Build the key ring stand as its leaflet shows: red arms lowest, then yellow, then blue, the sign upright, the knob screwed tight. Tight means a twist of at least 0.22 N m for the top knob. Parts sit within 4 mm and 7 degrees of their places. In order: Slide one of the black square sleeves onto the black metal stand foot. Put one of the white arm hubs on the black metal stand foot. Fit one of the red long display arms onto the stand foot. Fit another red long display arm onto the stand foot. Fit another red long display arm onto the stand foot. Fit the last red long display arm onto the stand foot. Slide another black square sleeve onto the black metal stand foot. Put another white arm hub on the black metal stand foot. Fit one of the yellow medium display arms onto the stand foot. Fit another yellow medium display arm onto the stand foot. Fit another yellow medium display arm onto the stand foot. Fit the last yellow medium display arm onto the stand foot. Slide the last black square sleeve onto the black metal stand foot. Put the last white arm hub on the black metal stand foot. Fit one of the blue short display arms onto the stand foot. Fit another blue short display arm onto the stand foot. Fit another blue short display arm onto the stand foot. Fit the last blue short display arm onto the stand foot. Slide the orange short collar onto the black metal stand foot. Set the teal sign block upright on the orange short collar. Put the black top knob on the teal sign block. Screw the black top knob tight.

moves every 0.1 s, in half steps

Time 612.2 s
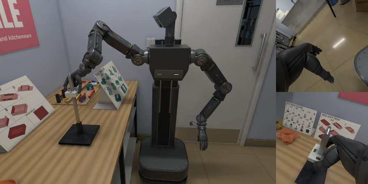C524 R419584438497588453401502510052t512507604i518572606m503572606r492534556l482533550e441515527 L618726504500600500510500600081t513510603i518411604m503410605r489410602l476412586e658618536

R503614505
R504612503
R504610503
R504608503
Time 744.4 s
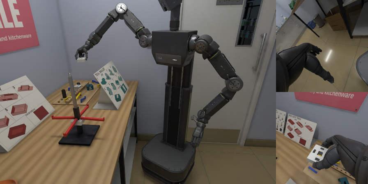C524 R395566556502584447400501497051t513504604i517568605m502568605r492534555l483533550e471484606 L599702484500600500559500581081t513510603i518411604m503410605r489410602l476412586e650594492

R497492503474518488500
R495492503471520485500
R495490503467522484500
R493492503465524482500
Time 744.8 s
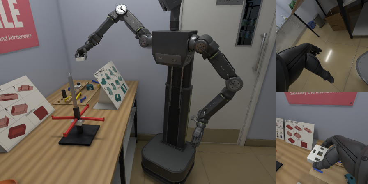C524 R394564556502575434401509507051t513504604i517568605m502568605r492534555l483533550e471487610 L599702484500600500559500581081t513510603i518411604m503410605r489410602l476412586e650594492

R493492503463526481500
R493490503463526481500 L500500500
R493490503461524481500
R491490502461524481500
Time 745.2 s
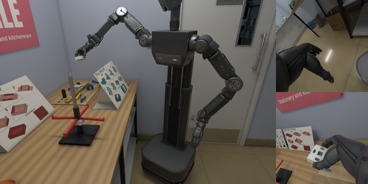C524 R392563556498560420404521518051t513504604i517568605m502568605r492534555l483533550e471490615 L599702484500600500559500581081t513510603i518411604m503410605r489410602l476412586e650594492

R491492502462524479500
R489492504462524479500
R489492502462522479500
R489492502461522481500
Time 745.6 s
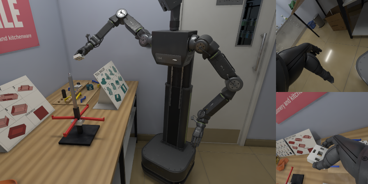C524 R390561556493542409410537524051t513504604i517568605m502568605r492534555l483533550e470494618 L599702484500600500559500581081t513510603i518411604m503410605r489410602l476412586e650594492

R489492502462522479500
R489492502460522479500
R489492502460520479500
R489494502460520479500
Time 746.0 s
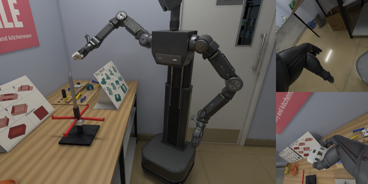C524 R388559556485522404418552524051t513504604i517568605m502568605r492534555l483533550e470499622 L599702484500600500559500581081t513510603i518411604m503410605r489410602l476412586e650594492

R489494502460520479500
R487494501460520479500
R487494501460520479500
R487496501462518479500
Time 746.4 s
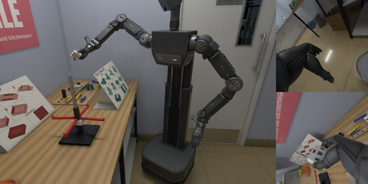C524 R385558556476502403427566520051t513504604i517568605m502568605r492534555l483533550e469504625 L599702484500600500559500581081t513510603i518411604m503410605r489410602l476412586e650594492

R487496501460518477500
R487496501460518477500
R488498499460518477500
R488498499460518477500
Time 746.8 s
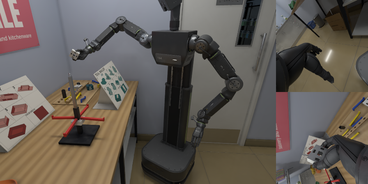C524 R382557557466485407438578510051t513504604i517568605m502568605r492534555l483533550e468508626 L599702484500600500559500581081t513510603i518411604m503410605r489410602l476412586e650594492

R488498499462516479500
R488500499464514479500
R490500500468514480500
R490500500469512483500
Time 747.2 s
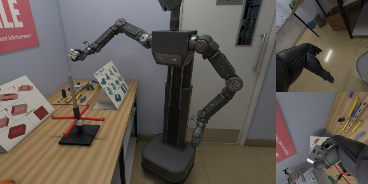C524 R380557557456471415448585498051t513504604i517568605m502568605r492534555l483533550e467512627 L599702484500600500559500581081t513510603i518411604m503410605r489410602l476412586e650594492

hold
R498500500487504493500
hold
hold
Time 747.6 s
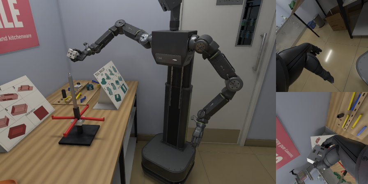C524 R379557557451466420452587492051t513504604i517568605m502568605r492534555l483533550e466513627 L599702484500600500559500581081t513510603i518411604m503410605r489410602l476412586e650594492

hold
hold
R498498500491504494500
R494500499480508487500
R490502498469512483500
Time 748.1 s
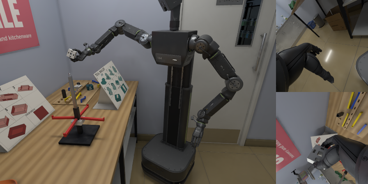C524 R378557557449463422455588488051t513504604i517568605m502568605r492534555l483533550e466514627 L599702484500600500559500581081t513510603i518411604m503410605r489410602l476412586e650594492

R488502497464512479500
R489504495462514477500
R487504495460514477500
R487506493459514474500
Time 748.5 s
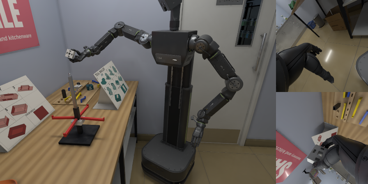C524 R375557557439455435464589473051t513504604i517568605m502568605r492534555l483533550e464518627 L599702484500600500559500581081t513510603i518411604m503410605r489410602l476412586e650594492

R487508493459512474500
R488508491459512474500
R488508491459512474500
R488508489459512474500
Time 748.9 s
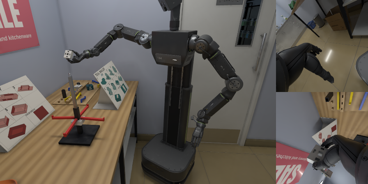C524 R373559556428451451473585455051t513504604i517568605m502568605r492534555l483533550e462522626 L599702484500600500559500581081t513510603i518411604m503410605r489410602l476412586e650594492

R491510488459512474500
R491510488459512474500
R491510486459512474500
R489510483459512474500
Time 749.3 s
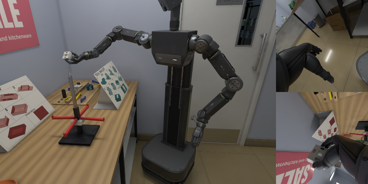C524 R370561555418452467481576437051t513504604i517568605m502568605r492534555l483533550e460526625 L599702484500600500559500581081t513510603i518411604m503410605r489410602l476412586e650594492

R490512481459510474500
R492512480459510474500
R492512480459510472500
R493512478459510472500
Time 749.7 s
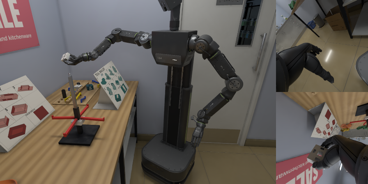C524 R368563552411459482487561422051t514504604i517568605m502568605r492534555l483533550e458530623 L599702484500600500559500581081t513510603i518411604m503410605r489410602l476412586e650594492

R493512476459510472500
R496512472459510472500
R496514470459508472500
R496512470461508473500
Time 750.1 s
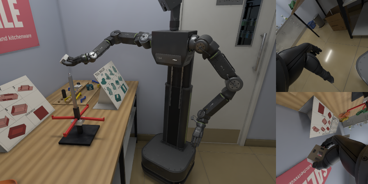C524 R366566549405471496491544411051t514504604i517568605m502568605r492534555l483533550e455534621 L599702484500600500559500581081t513510603i518411604m503410605r489410602l476412586e650594492

R498512471463508475500
R498510471467508476500
R499508475470506479500
R502504482479504485500
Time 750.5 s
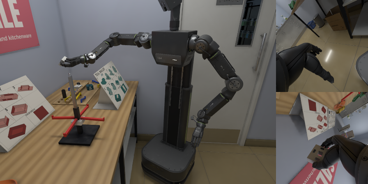C524 R365569544401484504491526404051t514504604i517568605m502568605r492534555l483533550e453537618 L599702484500600500559500581081t513510603i518411604m503410605r489410602l476412586e650594492

hold
hold
R502498498
hold
hold
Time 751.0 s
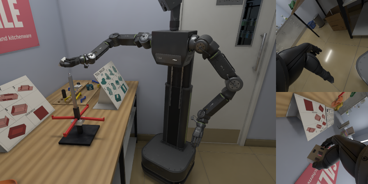C524 R365569543401487506491522403051t514504604i517568605m502568605r492534555l483533550e453538617 L599702484500600500559500581081t513510603i518411604m503410605r489410602l476412586e650594492

R502500490489502493500
R502504480480504487500
R503506470472506479500
R504506464467506476500
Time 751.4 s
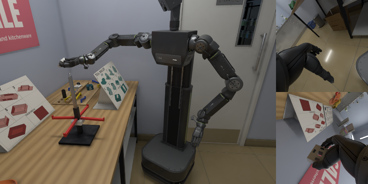C524 R365570541401494509491514401051t514504604i517568605m502568605r492534555l483533550e452540616 L599702484500600500559500581081t513510603i518411604m503410605r489410602l476412586e650594492

R505506460463506473500
R506506456462508471500
R507506452462508471500
R509504451462508469500
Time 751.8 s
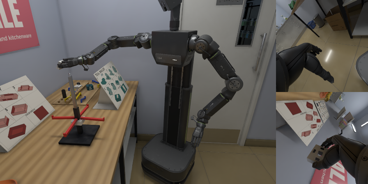C524 R365572534401511512487495401051t514504604i517568605m502568605r492534555l483533550e450544612 L599702484500600500559500581081t513510603i518411604m503410605r489410602l476412586e650594492

R510504449462508469500
R512502447460508468500
R514500446460506468500
R517498442462506469500
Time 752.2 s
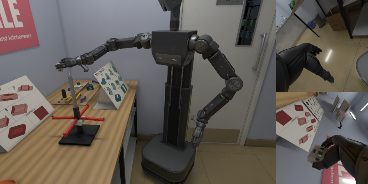C524 R366574526406531512480476405051t514504604i517568605m502568605r492534555l483533550e448548607 L599702484500600500559500581081t513510603i518411604m503410605r489410602l476412586e650594492

R518496440462508469500
R520494439462508467500
R522490439464508467500
R524488438464508467500
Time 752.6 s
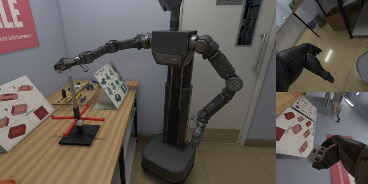C524 R369574516413549508471461413051t514504604i517568605m502568605r492534555l483533550e446551600 L599702484500600500559500581081t513510603i518411604m503410605r489410602l476412586e650594492

R527484436464508467500
R529482435465508465500
R531480435465508465500
R533478436465508465500e491506451
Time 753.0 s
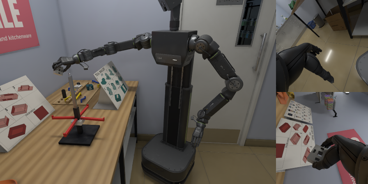C524 R373572505424565500458451423051t514504604i517568605m502568605r492534555l483533550e445554593 L599702484500600500559500581081t513510603i518411604m503410605r489410602l476412586e650594492

R535474434465510465500
R537470435467510464500
R542466434467510464500
R543464436467512464500
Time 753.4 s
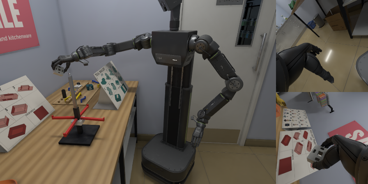C524 R379569494438578490444447436051t514504604i517568605m502568605r492534555l483533550e443555585 L599702484500600500559500581081t513510603i518411604m503410605r489410602l476412586e650594492

R545462438469512464500
R544460442471512465500
R542462450477510468500
R538466457480510473500
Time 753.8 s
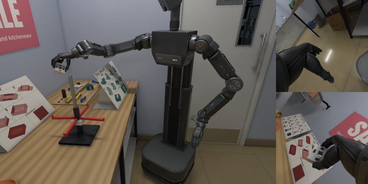C524 R386563484453586480430450448051t514504604i517568605m502568605r492534555l483533550e443556576 L599702484500600500559500581081t513510603i518411604m503410605r489410602l476412586e650594492

R527476473
hold
R507494495
hold
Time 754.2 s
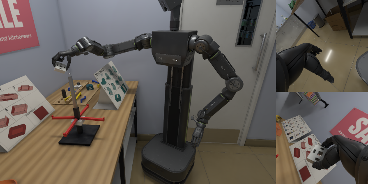C524 R389560480459588477425453453051t514504604i517568605m502568605r492534555l483533550e443555572 L599702484500600500559500581081t513510603i518411604m503410605r489410602l476412586e650594492

hold
hold
hold
R503498503
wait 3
R512486491494504490500
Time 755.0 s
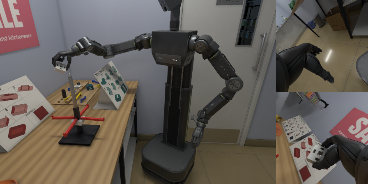C524 R389560480459588477425453453051t514504604i517568605m502568605r492534555l483533550e443556572 L599702484500600500559500581081t513510603i518411604m503410605r489410602l476412586e650594492

R525474479488508483500
R541460466481512473500
R551448458478516468500
R559440456477518466500e503472441
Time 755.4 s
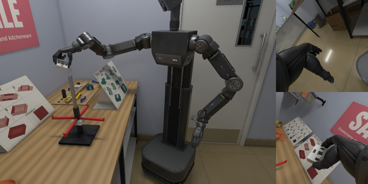C524 R395555475470590470416460463051t514504604i517568605m502568605r492534555l483533550e443555566 L599702484500600500559500581081t513510603i518411604m503410605r489410602l476412586e650594492

R563436457477520464500e502458445
R567430460477520464500e496424464
R568428462477522464500e493388478
R568424470479524465500e496360491 Le498498502
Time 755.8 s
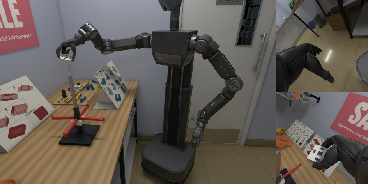C524 R406544467483590461406473478051t514504604i517568605m502568605r492534555l483533550e443545559 L599702484500600500559500581081t513510603i518411604m503410605r489410602l476412586e650594492

R566424478479528465500e505352495
R565424486481528465500e515356497
R559424493483528467500e523368497
R552432497486526472500e527390498
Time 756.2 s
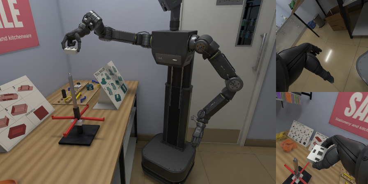C524 R417532463493588453401489494051t514504604i517568605m502568605r492534555l483533550e444522558 L599702484500600500559500581081t513510603i518411604m503410605r489410602l476412586e650594492

R543444502489522477500e525416498
R533458501491516484500e523434497
R527468500493512486500e519450496
R512482492e516466491
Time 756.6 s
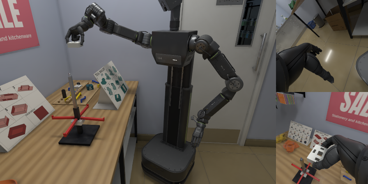C524 R422526462497586448400499504051t514504604i517568605m502568605r492534555l483533550e448510558 L599702484500600500559500581081t513510603i518411604m503410605r489410602l476412586e650594492

R498496483497506495500e514478483
R480518469e515486471
R467540458e517492461
R460564450500500500500e513508454
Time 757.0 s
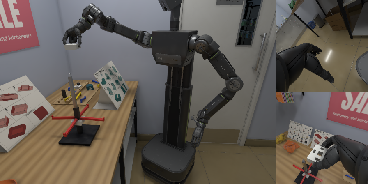C524 R419529457498585448400501506051t514504604i517568605m502568605r492534555l483533550e450507554 L599702484500600500559500581081t513510603i518411604m503410605r489410602l476412586e650594492

R458580451e507526452
R464588459e501536459
R474586469
R484576482
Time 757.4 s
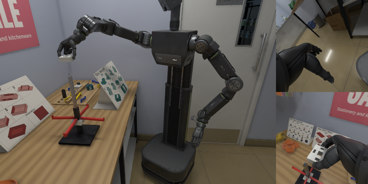C524 R413543450498586448400501506051t514504604i517568605m502568605r492534555l483533550e451511547 L599702484500600500559500581081t513510603i518411604m503410605r489410602l476412586e650594492

R490562490
R495540495
hold
hold
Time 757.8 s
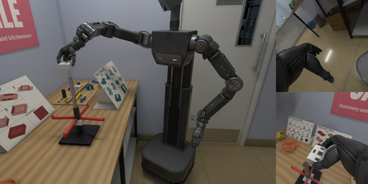C524 R412549449497585448400500506051t514504604i517568605m502568605r492534555l483533550e450515546 L599702484500600500559500581081t513510603i518411604m503410605r489410602l476412586e650594492

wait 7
R501498504
hold
hold
hold
R508500492
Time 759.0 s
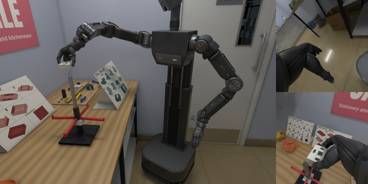C524 R412550449497585448400500506051t514504604i517568605m502568605r492534555l483533550e450515546 L599702484500600500559500581081t513510603i518411604m503410605r489410602l476412586e650594492

R515502479
R522504468
R525506463
R527506463
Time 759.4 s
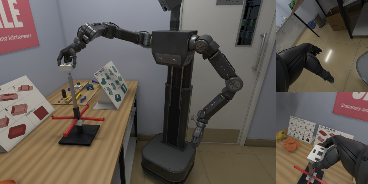C524 R415551444498586448400500506051t514504604i517568605m502568605r492534555l483533550e452516542 L599702484500600500559500581081t513510603i518411604m503410605r489410602l476412586e650594492

R524508465500500502500
R520512474
R515520481
R509530490e507510485
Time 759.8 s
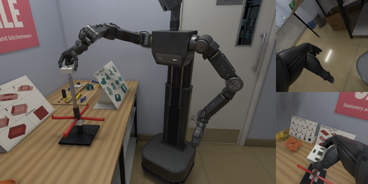C524 R418553439497585448400500505051t514504604i517568605m502568605r492534555l483533550e454517537 L599702484500600500559500581081t513510603i518411604m503410605r489410602l476412586e650594492

R505538497
R502538502
R502534502
R501522504
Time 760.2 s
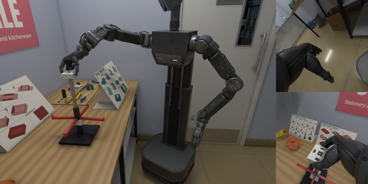C524 R418559439497585448400500506051t514504604i517568605m502568605r492534555l483533550e454519536 L599702484500600500559500581081t513510603i518411604m503410605r489410602l476412586e650594492

hold
hold
R502500502
hold
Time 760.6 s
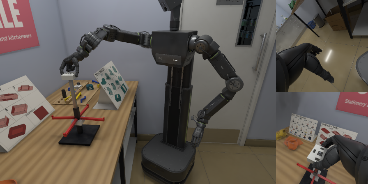C524 R418560439497585448400500506051t514504604i517568605m502568605r492534555l483533550e454520536 L599702484500600500559500581081t513510603i518411604m503410605r489410602l476412586e650594492

hold
R502520502
R502542502
R502572502
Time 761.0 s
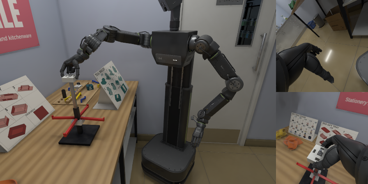C524 R418564439497585448400500506051t514504604i517568605m502568605r492534555l483533550e454521536 L599702484500600500559500581081t513510603i518411604m503410605r489410602l476412586e650594492

R502594502e496542489
R502610502e498550489
R502614502e501552486
R501610504e504550484
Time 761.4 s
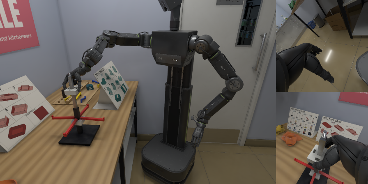C524 R418581438497585448400500506051t514504604i517568605m502568605r492534555l483533550e453528534 L599702484500600500559500581081t513510603i518411604m503410605r489410602l476412586e650594492

R501600504
R503586505500498500500
R503574503
R501558504
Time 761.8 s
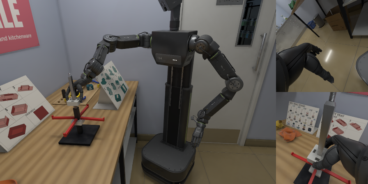C524 R418595439497586448400500505051t514504604i517568605m502568605r492534555l483533550e454535532 L599702484500600500559500581081t513510603i518411604m503410605r489410602l476412586e650594492

R502542502
R502524502
hold
hold
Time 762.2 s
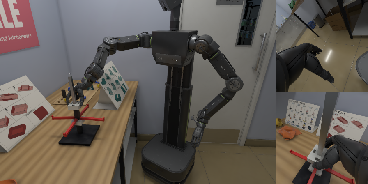C524 R418600439497586448400500505051t514504604i517568605m502568605r492534555l483533550e455539531 L599702484500600500559500581081t513510603i518411604m503410605r489410602l476412586e650594492

R502500502
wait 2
Rt500510500i500502500m501502500
Rt500503500i500501500m500501500
Rt500499500
Rt500498500i500499500
Rt500497500i499500500m500501500
Rt500497500i500502500
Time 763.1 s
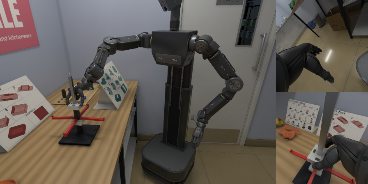C524 R418600439497586448400500505055t513502604i517570605m502570605r492534555l483533550e455539531 L599702484500600500559500581081t513510603i518411604m503410605r489410602l476412586e650594492

Rt500495500i500507500m500507500
Ri502508500m501508500
Rt499499500i502506500m502507500
Ri502503500
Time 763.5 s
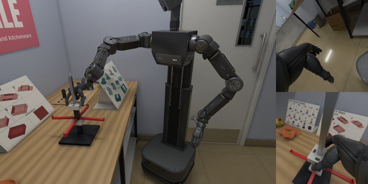C524 R418600439497586448400500505067t513498604i518578605m503578605r492534555l483533550e455539531 L599702484500600500559500581081t513510603i518411604m503410605r489410602l476412586e650594492

Rm502501500
hold
Ri501500500
hold
R501496504
R501480515
R502462525
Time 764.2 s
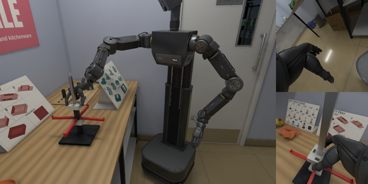C524 R418599439497586448400500505067t513499604i520579605m505579605r492534555l483533550e454539532 L599702484500600500559500581081t513510603i518411604m503410605r489410602l476412586e650594492

R501450531
R501452531
R501466523
Re496482509
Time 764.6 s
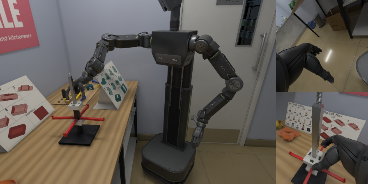C524 R418592443497585448400499505067t513499604i520579605m505579605r492534555l483533550e451534537 L599702484500600500559500581081t513510603i518411604m503410605r489410602l476412586e650594492

hold
R501496504
R502496502
hold
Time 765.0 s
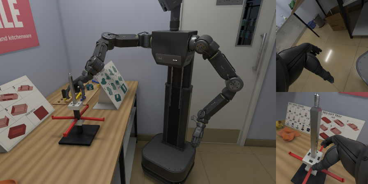C524 R418592444497585448400500505067t513499604i520579605m505579605r492534555l483533550e451532538 L599702484500600500559500581081t513510603i518411604m503410605r489410602l476412586e650594492

R501496506t500503500i500498500m500497500
R497490522500502498500t500509500i500492500m500492500
R493482541499504496500t500512500i500489500m500488500
R484478570498504491500t500512500i500489500m500488500
